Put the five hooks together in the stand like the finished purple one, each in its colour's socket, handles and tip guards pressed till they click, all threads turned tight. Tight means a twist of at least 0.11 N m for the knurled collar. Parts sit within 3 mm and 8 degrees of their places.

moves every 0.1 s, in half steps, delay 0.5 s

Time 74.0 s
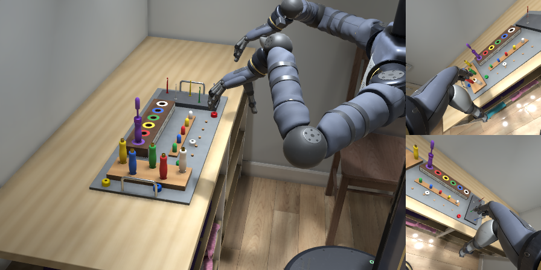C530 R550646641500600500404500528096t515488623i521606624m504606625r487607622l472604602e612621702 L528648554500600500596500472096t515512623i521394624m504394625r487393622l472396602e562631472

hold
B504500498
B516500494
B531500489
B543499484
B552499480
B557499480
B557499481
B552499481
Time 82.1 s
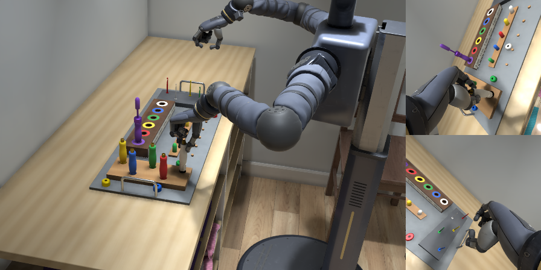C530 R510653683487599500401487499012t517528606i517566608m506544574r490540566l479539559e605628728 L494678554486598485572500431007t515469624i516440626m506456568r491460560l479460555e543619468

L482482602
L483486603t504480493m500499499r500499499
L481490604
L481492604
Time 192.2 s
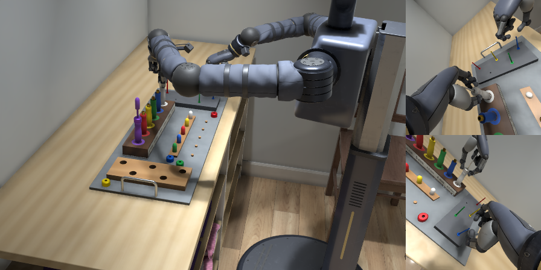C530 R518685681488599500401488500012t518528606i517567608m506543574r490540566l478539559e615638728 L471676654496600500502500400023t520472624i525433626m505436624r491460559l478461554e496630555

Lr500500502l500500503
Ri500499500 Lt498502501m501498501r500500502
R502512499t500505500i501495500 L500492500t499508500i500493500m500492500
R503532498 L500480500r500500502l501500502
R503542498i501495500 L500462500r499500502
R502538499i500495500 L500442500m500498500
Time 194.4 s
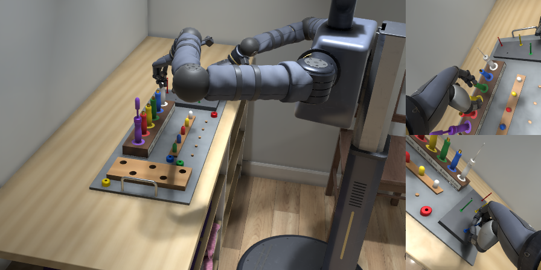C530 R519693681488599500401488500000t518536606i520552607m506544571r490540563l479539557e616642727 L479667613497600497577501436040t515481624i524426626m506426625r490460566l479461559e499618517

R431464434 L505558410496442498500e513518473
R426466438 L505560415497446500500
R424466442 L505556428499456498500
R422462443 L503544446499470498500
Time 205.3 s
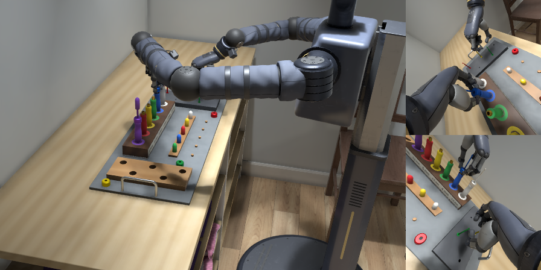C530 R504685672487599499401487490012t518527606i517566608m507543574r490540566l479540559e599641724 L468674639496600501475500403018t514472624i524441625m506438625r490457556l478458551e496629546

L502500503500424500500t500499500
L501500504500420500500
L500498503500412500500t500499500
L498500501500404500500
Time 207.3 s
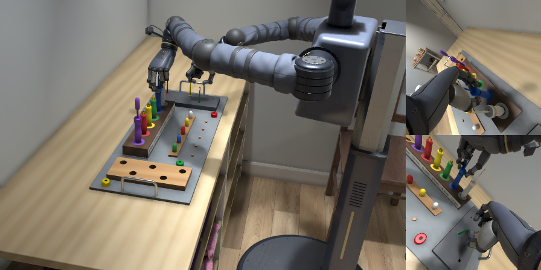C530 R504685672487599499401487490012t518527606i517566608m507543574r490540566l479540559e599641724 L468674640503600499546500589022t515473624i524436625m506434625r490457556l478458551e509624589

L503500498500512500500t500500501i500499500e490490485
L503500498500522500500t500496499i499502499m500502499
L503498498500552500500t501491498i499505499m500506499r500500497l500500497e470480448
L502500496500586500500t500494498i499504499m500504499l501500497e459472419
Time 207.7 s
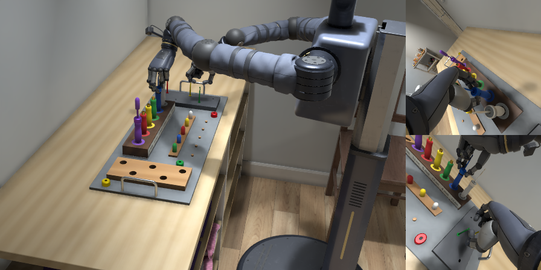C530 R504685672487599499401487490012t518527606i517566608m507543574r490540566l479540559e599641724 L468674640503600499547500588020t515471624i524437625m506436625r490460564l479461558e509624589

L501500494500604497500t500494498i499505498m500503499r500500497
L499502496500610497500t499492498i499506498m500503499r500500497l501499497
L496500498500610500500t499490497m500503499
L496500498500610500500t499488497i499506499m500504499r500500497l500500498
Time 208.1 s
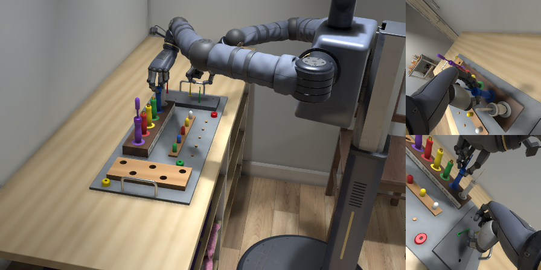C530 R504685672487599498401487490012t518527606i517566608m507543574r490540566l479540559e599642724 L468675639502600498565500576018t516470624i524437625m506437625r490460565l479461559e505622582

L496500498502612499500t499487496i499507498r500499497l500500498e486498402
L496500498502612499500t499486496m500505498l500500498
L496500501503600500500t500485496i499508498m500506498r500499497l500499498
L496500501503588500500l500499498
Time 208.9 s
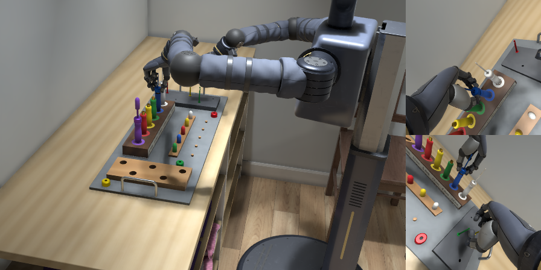C530 R504685672487599499401487490012t518527606i517566608m507543574r490540566l479540559e599642724 L468675639497600497572499431017t516470624i524438625m507438625r490459558l479460553e495619543

L495500503500580500500t499486496r499498499e502542538
L497500502500584500500e506554560
L500500503500590500500
L502502499500596500500
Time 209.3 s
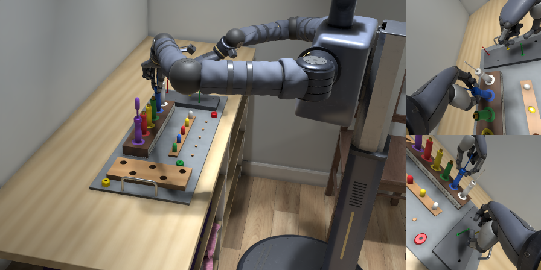C530 R504685672487599499401487490012t518527606i517566608m507543574r490540566l479540559e599641724 L467675639496600499520499402017t516470624i524438625m506438625r490458556l478459551e495623540

L504500499502584499500
L504500499500548497500
hold
hold
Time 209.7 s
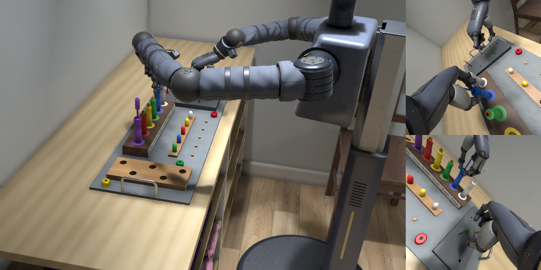C530 R504685672487599499401487490012t518527606i517566608m507543574r490540566l479540559e599641724 L467675639496600501458499409017t515470624i524438626m506438625r490457556l478458551e496632551

hold
hold
L502500499498490501500t501488497i499506498
L503498498498476501500t500495499i500503499m500502499
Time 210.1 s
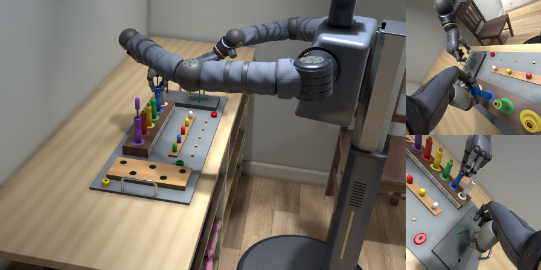C530 R504685672487599498401487490012t518527606i517566608m507543574r490540566l479540559e599641724 L468675639498600503426501433017t514470624i524439625m506438625r490457556l478458551e499630565

L503498498500448500500t500501500i500499500m500499500
L503500498500418500500t501502500i500497500m500498500
L503498498500410500500t501503500i500496500m500497500
L504500499500412500500e496488426
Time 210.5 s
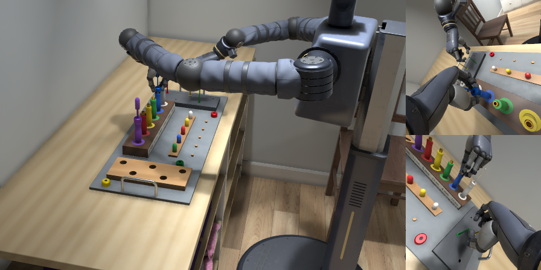C530 R504685672487599498401487490012t518527606i517566608m507543574r490540566l479540559e599641724 L468675639498600502428500430017t514470624i524439625m506438625r490457556l478458551e498631563

L502500503502416499500t500501500
L503500505502418499500
L502500503500418500500i500498500r500501501l500500501e499488488
L500500503500418500500t501500500r500502504l500501504
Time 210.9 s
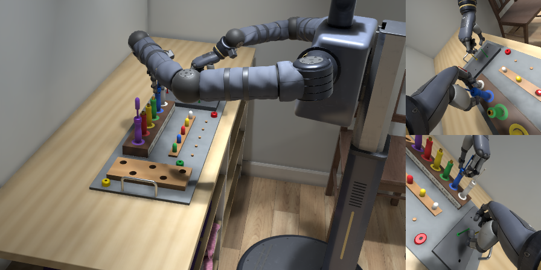C530 R504685672487599499401487490012t518527606i517566608m507543574r490540566l479540559e599641724 L468675639496600500473499404022t514472624i524436625m506434626r490457556l478458551e496633547

L498498504500412500500
L498498504500408500500r500501504l501502503
L498500504500400500500l501500501
L498500504498392501500l501500501e506494587
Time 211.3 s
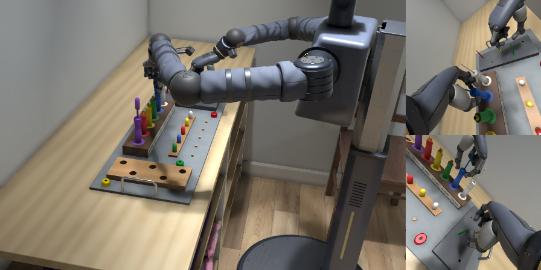C530 R504685672487599499401487490012t518527606i517566608m507543574r490540566l479540559e599641724 L469675639497600498535499406025t514473624i524434625m506433625r490457556l478458551e496629539

L498500504498388501500
L497500502498386501500
L496500501499386498500e529504609
L497502500499386498500r500500502l500501501e535478608
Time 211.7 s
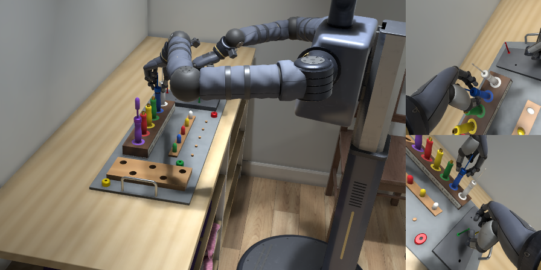C530 R504685672487599499401487490012t518527606i517566608m507543574r490540566l479540559e599641724 L468675640499600497587500450025t515473624i524433625m506433625r490459561l478460555e496628548

L500502497497390500500e542462603
L504496495497394500500
L505496497500424500500e539490568
L503502498500468500500l501500501
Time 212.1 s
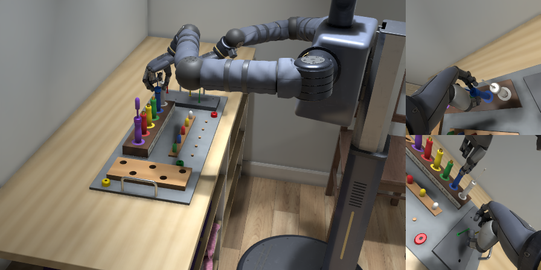C530 R504685672487599499401487490012t518527606i517566608m507543574r490540566l479540559e599641724 L467675640501600498595500532025t515473624i524433625m506433625r490459561l478460556e500629569

hold
hold
Li499501500r500501503l500500502
L500500500500502500500t500496500i499505500m500505500
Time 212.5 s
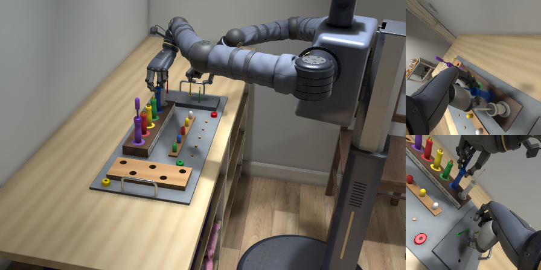C530 R504685672487599498401487490012t518527606i517566608m507543574r490540566l479540559e599641724 L468675640503600499547500588025t515473624i524433625m506433625r490459563l478461557e509624588

L502500499500506500500
L503500498500514500500t500496500i500505500m501500500
L503500498500524500500t500501500i500501500m500501500
Re499500498 L500500497500554500500t500495499i500503499m500504499r500500499e470482448
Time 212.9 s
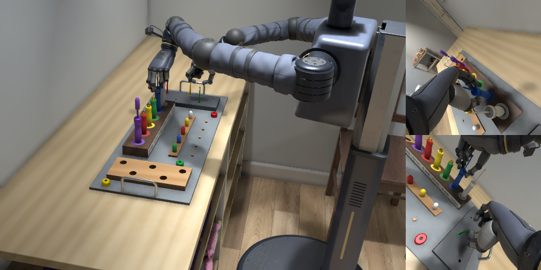C530 R504685672487599499401487490012t518527606i517566608m507543574r490540566l479540559e599642724 L468675640503600499546500589025t515473624i524433625m506433625r490459564l479461558e509623589

L500500497500584500500t500489497i499506498m500507498r500500497l501500497e461468418
L501500494499602498500t500491497i499504498m500505498
L501502494500608497500t500490497i499504499r500500497
L499500496502610499500t500489497i499505499m500505498r500500497l501499498
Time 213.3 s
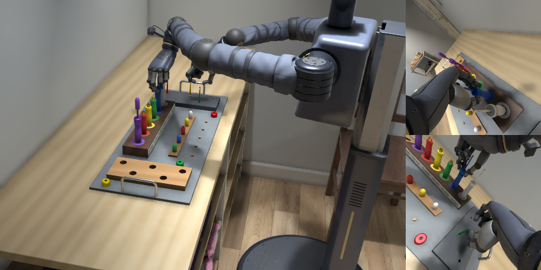C530 R504685672487599499401487490012t518527606i517566608m507543574r490540566l479540559e599642724 L468675639503600498555500583020t515471624i524436626m506435626r490460566l478461559e507623586

L498500497500612500500t499487497i499506499m500506498l501499498
L497500500500612500500t499486496i499507498m500506497r500500497l500499498
L497500500502610499500l500500498e493504411
L496500498502600499500r500499497l500500498
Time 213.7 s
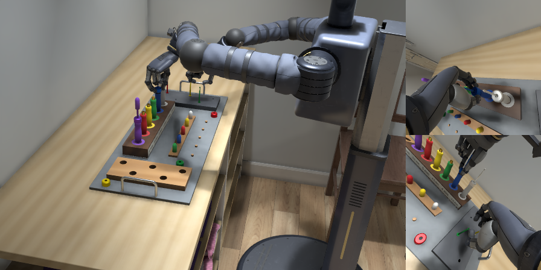C530 R504685672487599499401487490012t518527606i517566608m507543574r490540566l479540559e599642724 L468675639501600496597500526017t516470624i523437625m506437625r490460563l479461557e498618567

L494500499503588500500l500499498
L496500501502580499500
L494500502502578499500r500499498l500499498
L494500502502578499500
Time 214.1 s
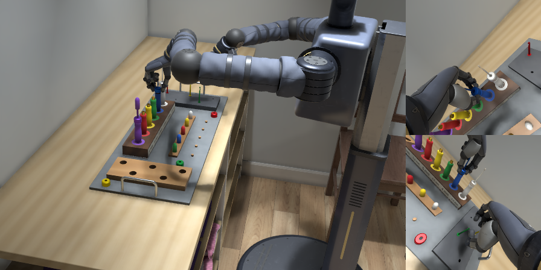C530 R504685672487599499401487490012t518527606i517566608m507543574r490540566l479540559e599641724 L468675639498600496583499445017t516469624i523438625m507437625r490460560l479460554e495619546

L497500502502578499500
L497500502502580499500t499486496r500498499
L495500503500584500500e506548560
L500500503500588500500
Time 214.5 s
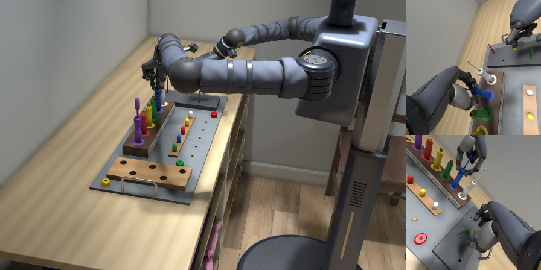C530 R504685672487599499401487490012t518527606i517566608m507543574r490540566l479540559e599641724 L467675639496600498527499404017t516469624i523438625m507437625r490459557l478459551e495622539

L503500500499596498500
L504500499500584497500
L506500501502546499500
L504500499500514500500
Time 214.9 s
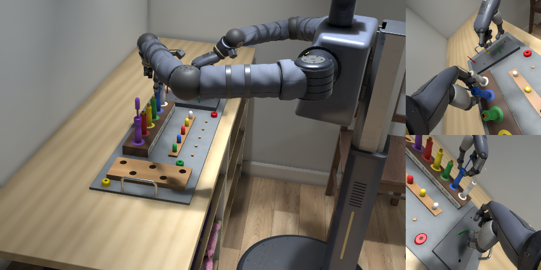C530 R504685672487599499401487490012t518527606i517566608m507543574r490540566l479540559e599641724 L467675639496600500474499403017t516469624i523438625m507437625r490457556l478459551e496630547

hold
hold
hold
L502498499500492500500t500489496i499505498m499506498
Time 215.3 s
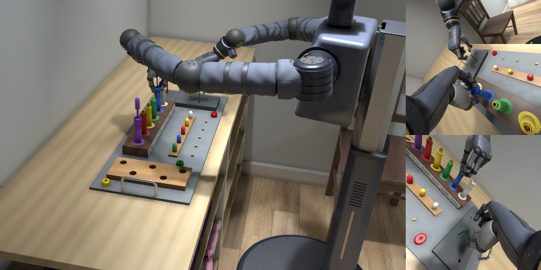C530 R504685672487599498401487490012t518527606i517566608m507543574r490540566l479540559e599641724 L468675639497600503427500431017t515469624i523438625m507437625r490457556l478459551e498630564

L503498498500478500500t500495498i500502499m500503499
L503498498500448500500t500501500i500499500m500499500
L503498498500418500500t501502500i500498500m500498499
L505498497500408500500t501502500i500497500m500497499
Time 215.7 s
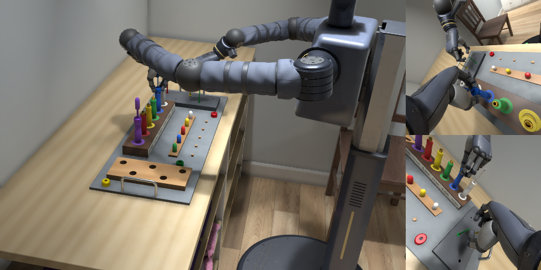C530 R504685672487599499401487490012t518527606i517566608m507543574r490540566l479540559e599641724 L468675639497600503427500432017t515469624i523438625m507437625r490457556l478459551e498630564

L504500499500412500500m500499500
L502500503502416499500e497476451
L502500506502418499500e498476470
L501498504500418500500i500499500r500501501l500500501
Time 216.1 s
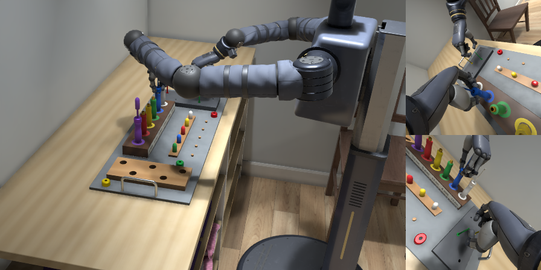C530 R504685672487599498401487490012t518527606i517566608m507543574r490540566l479540559e599641724 L468675639496600501457499410020t514471624i524437625m507434625r490457556l478459551e496633551

L500498503500418500500t501501501r500502504l500501503
L500500503500412500500
L500500503500408500500r500501504l500500502
L496498505500400500500l500500502
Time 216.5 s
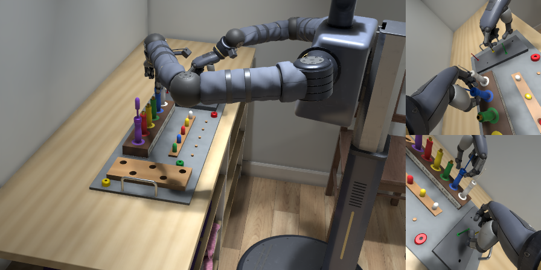C530 R504685672487599499401487490012t518527606i517566608m507543574r490540566l479540559e599641724 L469675639496600498527500404023t514472624i524435625m506433625r490457556l478459551e496630539

L496500505500392500500
L498500504500386500500
L497500502497386500500l501501500
L496500501497386500500l501501500e530504611
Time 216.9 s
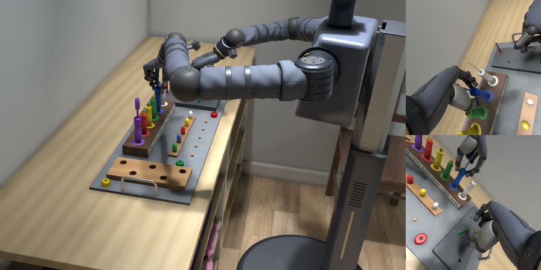C530 R504685672487599499401487490012t518527606i517566608m507543574r490540566l479540559e599642724 L469675640498600497581500442025t515473625i524434625m507433625r490459560l478459554e495627544

L497502500497386500500i500499501r500500502l500500502e537480606
L500502497499390498500l500500502e540460604
L502498496500396500500
L504496495498424501500r500500502l500500501e540492570
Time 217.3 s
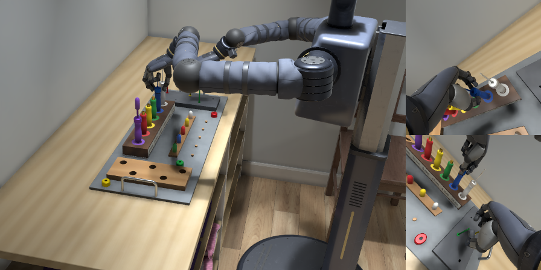C530 R504685672487599499401487490012t518527606i517566608m507543574r490540566l479540559e599642724 L468675640501600497599500511025t515473625i524434625m507433625r490459561l478460555e498629563

L505500497499466498500l500500501
Lr500501501
hold
Lt500498500i500503500m500501500r500501502l501501502
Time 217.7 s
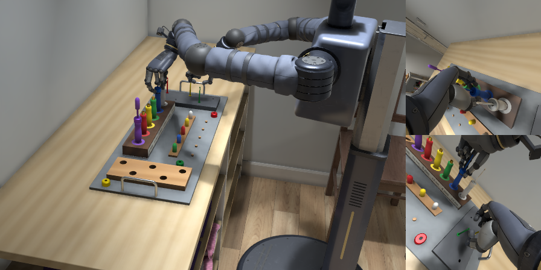C530 R504685672487599499401487490012t518527606i517566608m507543574r490540566l479540559e599642724 L467675640503600499559500581025t515473625i524433626m507433625r490459563l478460557e507624585

L500500500500502500500t500494500i500507500m500505500
L500500500500506500500
L502500499500510500500i500501499m500505500
L503500498500516500500t500495498i499504498m500501499r500500499
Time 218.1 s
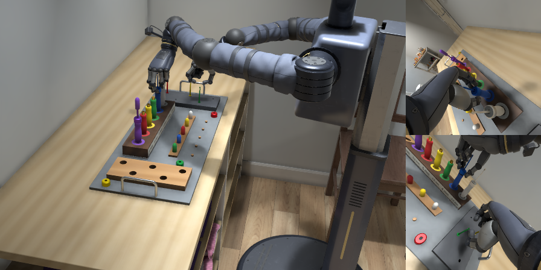C530 R504685672487599499401487490012t518527606i517566608m507543574r490540566l479540559e599642724 L468675640504600499546500589025t515473625i524433626m507433625r490460564l478460558e509624589

L502500496500542500500t501490497i499506498m500503498r500500497l500500498
L499500496501574502500t500489496i499508498l501500497e459474426
L501500494500596500500t500489497m500505498r500500497
L501500494499606498500t500488497r500500497l501499497e463472401
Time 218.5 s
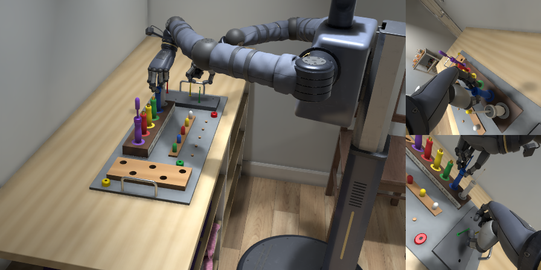C530 R504685672487599499401487490012t518527606i517566608m507543574r490540566l479540559e599642724 L468675640503600498549500587019t515470625i524436626m507437626r490460566l479461560e508624588

L499500496502610499500t500487496i498508498m499506498
L499500498502612499500t500485496i498509498r500500497l500500498
L497500500500612500500t500485495r500500497l500500498
L496502498500612500500i499509497l500500498
